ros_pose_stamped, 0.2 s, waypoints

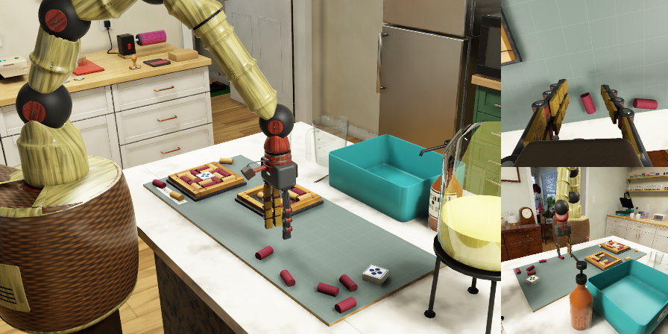R 284 -499 79, 1 1 -100, -51 -86 -1, 56. Base. Camera -879 -1191 832, 76 51 -40, 54 -84 -5
pose: {position: {x: 0.2836, y: -0.4985, z: 0.0790}, orientation: {x: -0.964, y: 0.266, z: -0.003, w: 0.005}}
gripper: {position: 0.0563}
base: {forward: 0.0000, left: 0.0000, turn_left: 0.000}

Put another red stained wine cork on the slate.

pose: {position: {x: 0.2345, y: -0.5346, z: 0.0781}, orientation: {x: -0.957, y: 0.291, z: 0.001, w: 0.001}}
base: {forward: -0.0001, left: -0.0001, turn_left: 0.000}
